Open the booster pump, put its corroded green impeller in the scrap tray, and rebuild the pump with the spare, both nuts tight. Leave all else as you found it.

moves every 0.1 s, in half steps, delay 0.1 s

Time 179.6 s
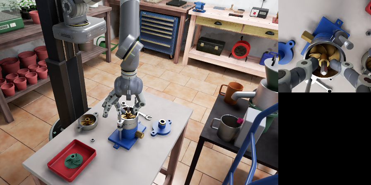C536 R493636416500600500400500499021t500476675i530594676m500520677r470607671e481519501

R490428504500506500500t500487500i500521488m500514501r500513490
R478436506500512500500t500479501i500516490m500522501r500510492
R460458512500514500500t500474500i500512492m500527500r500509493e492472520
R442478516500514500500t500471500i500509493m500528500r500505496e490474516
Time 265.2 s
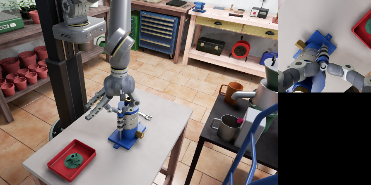C536 R485628402500600500400500494011t500480658i530619662m500514659r470624658e474520493

R502502502500606500500i500501499m500498499r500495504
R502502502500608500500m500497499r500496504
R500502502500608500500i500496503r500496503e532538516
R500502502500606500500
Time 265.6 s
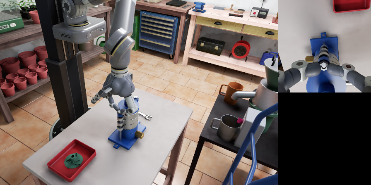C536 R486628402500600500427500569010t500481657i530620661m500514659r470619662e480526496

R502502502500606500500
R502502500500600500500t500502499m500498499
R502502500500564500500t500501500i500501500m500499500r500501500
R500502500500516500500t500499500i500502499m500501500
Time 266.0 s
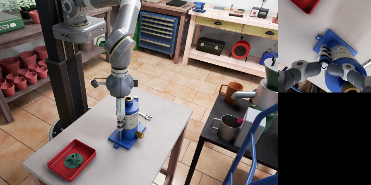C536 R486628403500600500494500600010t500482657i530617663m500514659r470615664e486534498

R500502500500458500500t500497500m500502500
R498502500500414500500m500503500
R498500500500394500500
R498500500500392500500t500498500i500501499
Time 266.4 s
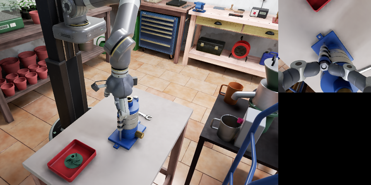C536 R486628403500600500456500590014t500479658i530619662m500517659r470617664e485532498

R500500500500392500500
R500498500500392500500
R500498498500392500500t500500501i500504496m500501500r500503497
R500498498502392500500t500501500i500507494r500508493
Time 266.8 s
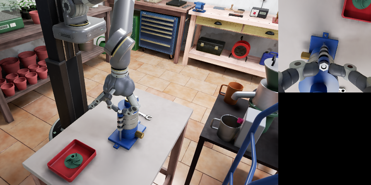C536 R486628403500600500404500528016t500478657i530618663m500517659r470616664e479524495

R500500500502392500500t500503499i500506495m500497499r500506495e474480486
R500500498500402500500t500504500i500506494m500498501r500506495
R500500500500442500500t500505500m500496501
R500498500500490498500t500499501m500496501
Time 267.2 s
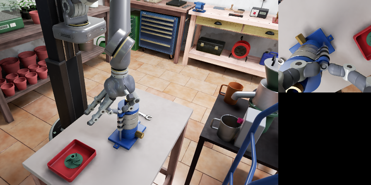C536 R486628402500600500411500455013t500480657i530622659m500516659r470624658e473519491

R498500500500546500500t500499500m500499500
R498502502500588500500t500502498i500503497m500496497r500498501
R502502502500604500500i500502498r500497503
R502502502500606500500t500505499i500502499m500496498r500496503
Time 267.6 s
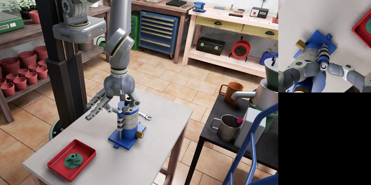C536 R485628402500600500400500494011t500480657i530619662m500515659r470623658e474520493

R502502502500606500500t500504499r500494505
R500502502500606500500i500502498r500495504
R500502502500606500500i500499500m500495498r500495504
R500502502500606500500i500496503r500496503
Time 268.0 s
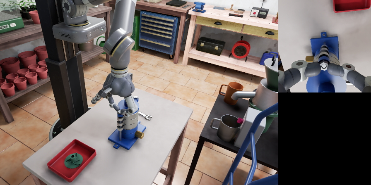C536 R486628403500600500427500569011t500481658i530620661m500515660r470618663e481526496

R500502502500606500500t500504498i500494504r500496503
R500502500500600500500t500503498i500496503m500496498
R500502500502562500500t500501499i500501499m500499499r500501499
R500502500502516500500t500499500i500504497m500501500r500502498
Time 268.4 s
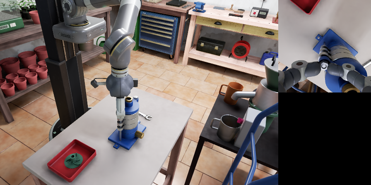C536 R486628403500600500494500600011t500481658i530614665m500515659r470614665e486534498

R498502500500458500500t500498500m500503500
R498502500500412500500t500497500e486476496
R500500500500394500500
R500500500500392500500t500498500
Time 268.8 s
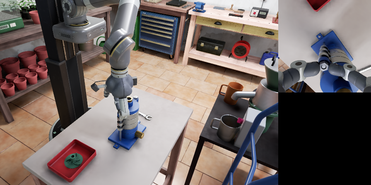C536 R486629403500600500456500590015t500479658i530618662m500517660r470616664e485532497

R498498500500392500500
R498498500500392500500t500500501i500502498m500501500r500503498
R500498498500392500500i500504497r500506496
R500500498500394500500t500501500i500506495m500500501r500508494
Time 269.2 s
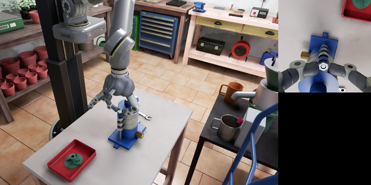C536 R485629403500600500404500528017t500478658i530619661m500518660r470618662e479525495

R500500498500394500500t500503499i500503498m500497499r500503497
R500498500500400500500t500504500i500503498m500497501r500502498
R500498500500440500500t500505500m500495500
R500500500500490498500t500499500m500499500
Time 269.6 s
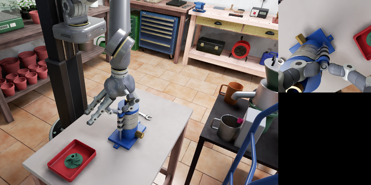C536 R486628402500600500411500454013t500480658i530625657m500516660r470623658e472519491

R500502500500546500500t500502498i500498501m500496497r500499501
R498502502500588500500i500498502r500495504
R500502502500606500500t500504498i500498502m500495498r500494505
R500502502500608500500i500499500m500496499r500494505
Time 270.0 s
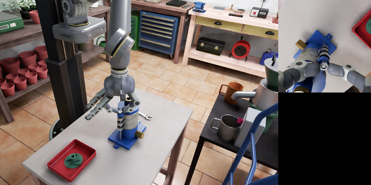C536 R485628402500600500400500494012t500480657i530620661m500515659r470621660e474520492

R500502502500606500500i500499500r500496503
R500502502500606500500r500497502
R502502500500606500500i500497503e532542514
R502502500500606500500
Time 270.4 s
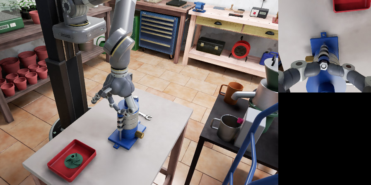C536 R486628403500600500427500569012t500480658i530619661m500515659r470616664e480526496

R500502500500606500500
R500504500500598500500t500503499i500499501r500500501
R500504500500562500500t500501500i500501499m500499500
R500502500500524500500t500499500i500502498m500501500r500499500
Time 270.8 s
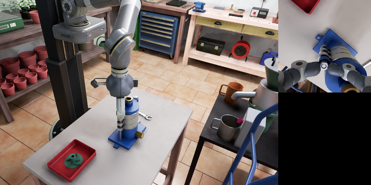C536 R486628403500600500493500600011t500481658i530617664m500515660r470617664e486535498

Rt500497500m500502500
R500504500500500500500i500503497m500503500
R500502500i500505496m500502500r500498501
Ri500505496r500505496
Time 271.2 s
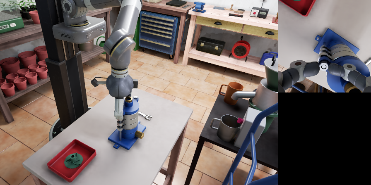C536 R486629403500600500499500600016t500478658i530614666m500517660r470610668e487536499

Rt500501500m500501500r500509493
Rt500501500i500505496r500512490
Ri500505496m500501500r500511491
R500500500500472500500i500505496r500509492
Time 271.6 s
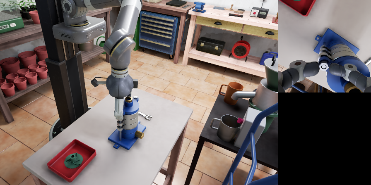C536 R486629403500600500499500600017t500479658i530619662m500518660r470613666e487536499

R498500500500426500500i500505496m500501500r500508493
R498500500500398500500r500508493
R498498500500394500500
R500498500500392500500i500502498r500507494
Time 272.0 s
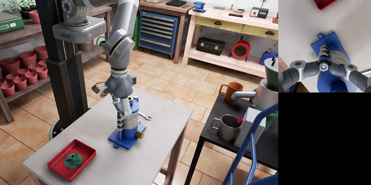C536 R486629403500600500445500583017t500479658i530623659m500519660r470617664e484531497

R500500500500392500500r500507494
R498500498500392500500
R500498498500392500500t500501500
R500498498500392500500i500502498m500498500
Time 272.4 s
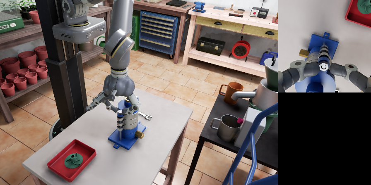C536 R485629402500600500401500516017t500479658i530622659m500519660r470622659e477523494

R500500500500394500500t500504498i500499500m500494497r500499500
R500500500500424500500t500505500i500502498m500495500r500502498
R500500500500470500500t500499501m500496501
R498502502500524500500t500501499m500498499r500504496
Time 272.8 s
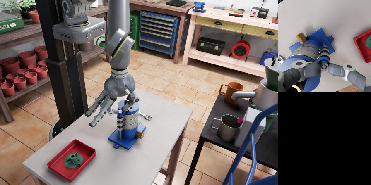C536 R486628402500600500412500452012t500481658i530619662m500516659r470620661e471518491

R500502502500574500500i500502498m500498498r500502499
R500504502500602500500t500504498i500500499m500497498r500500499e536530518
R500502502500608500500t500504499i500499500r500499500
R500502502500608500500i500501499m500496499r500496503
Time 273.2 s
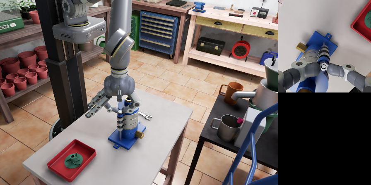C536 R486629402500600500400500506010t500481657i530618663m500514658r470620661e475521493

R500502500500608500500m500497500r500496504
R500502500500606500500i500503497m500496499r500496504
R500502502500606500500t500504499i500503498m500495499r500495504
R500502502500606500500m500495498r500499500
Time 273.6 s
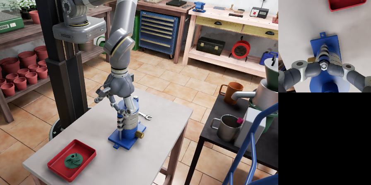C536 R486628403500600500436500577010t500482657i530615665m500514659r470617664e482528496

R500502500500606500500r500501499
R500502500500580500500t500502499i500501499m500498499
R500502500500538500500t500500499i500499501m500500499r500500501
R500504500502482500500t500498500m500502500r500499501
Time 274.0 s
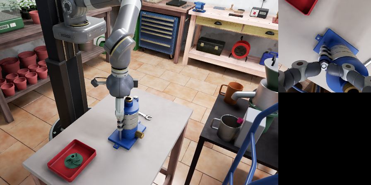C536 R486628403500600499497501600010t500482658i530615665m500514659r470617663e486535499

R498502500502428500500t500497500m500503500
R498502500500398500500
R498500500500392500500t500498500
R500498500500392500500e478470490
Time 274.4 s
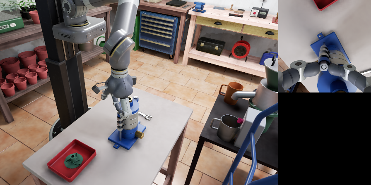C536 R486629403500600500445500583015t500479657i530615665m500517659r470613667e483531497

R500498500500392500500t500499500
R498500500500392500500i500503498m500501500r500506496
R500498498500392500500t500501501i500508493m500500501r500511490
R500498498500392500500t500502500i500509492m500499500r500510491
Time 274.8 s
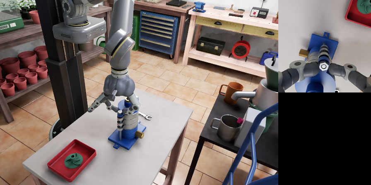C536 R485629403500600500401500516016t500478657i530616664m500517659r470615665e478524494

R500500498500394500500t500504499i500505496m500495498r500503498
R500500500500424498500t500505500i500506494m500496500r500504497
R500500500t500501501m500496501
R500500500500524500500t500501500i500504497m500498500r500501499
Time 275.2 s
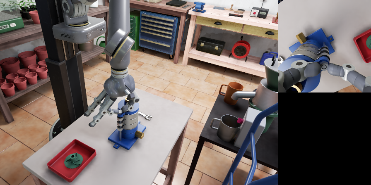C536 R486629402500600500412500453011t500481657i530621661m500515659r470624658e472519491

R500502502500574502500t500501499i500502498m500497498r500498502
R500504502500600500500t500504498i500501499m500496497r500497503
R500502502500608500500i500498502r500496503
R500502502500610500500i500495504m500495498
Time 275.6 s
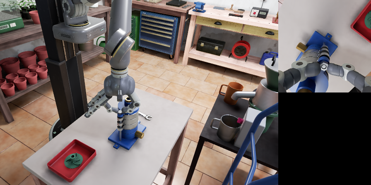C536 R486628402500600500400500506010t500481657i530622659m500515659r470622659e475521493

R500502502500608500500i500496503r500498502
R500502502500606500500i500498501m500494498r500495504
R500502502500606500500t500504498i500497502r500494504e532542514
R502502502500608500500t500505498i500495504m500493497r500497503
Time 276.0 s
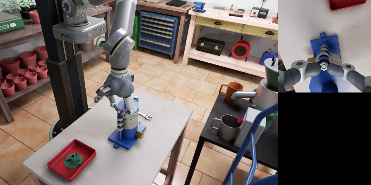C536 R486628403500600500436500577010t500481658i530618663m500514659r470618663e481527496

R502502502500606500500i500494504r500497502
R502502500500580500500t500502499i500499501m500496498r500500501
R500502500500538500500t500499500i500504497m500501500r500501500
R500502500500482500500t500498500m500502500
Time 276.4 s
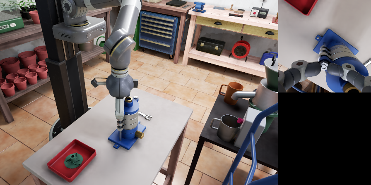C536 R486628403500600500497500600010t500481658i530613666m500514659r470615665e487536499

R500502500500428500500t500497500m500503500
R498502500500398500500t500497500i500501499m500503500r500503498
R498500500500392500500
R500498500500392500500r500503497
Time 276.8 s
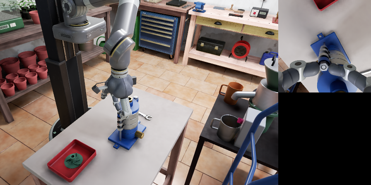C536 R486629403500600500445500584016t500478658i530617663m500517659r470616664e484531497

R500498498500392500500t500499500r500499500
R500498498500392500500t500500501i500501499m500501500r500500499
R500500498500392500500t500501501i500508494m500500501r500508493
R500500500500394500500t500502500i500507495m500499500r500508494
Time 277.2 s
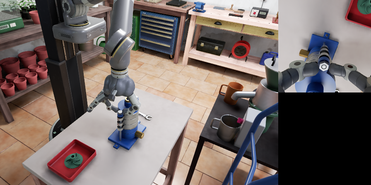C536 R486629402500600500401500516017t500478658i530618663m500518659r470617663e478524494

R500500500500394500500t500504498i500501499m500495498r500502499
R500498500500422500500t500505500i500501499m500495500r500502498
Rt500505500r500501499
R500502500500526500500t500501499m500498499r500502498
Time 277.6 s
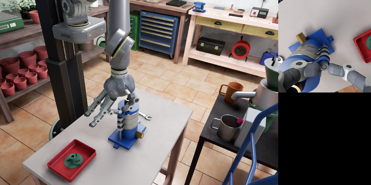C536 R486629402500600500412500452011t500481658i530620662m500515659r470623659e472518491

R500504502500574500500i500502498m500497498r500497502
R498504502500602500500t500503498i500500499m500495497r500494505
R500502502500608500500i500499500m500495498r500494505e538534518
R500502502500608500500i500501499
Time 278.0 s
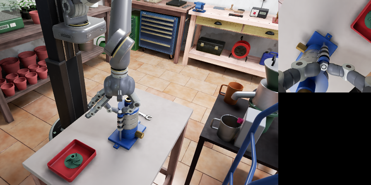C536 R485629402500600500400500506011t500481657i530618663m500515659r470620661e475521493

R500502502500608500500r500497503
R500502502500610500500
R502502502500608500500
R502502502500608500500i500503498r500500499
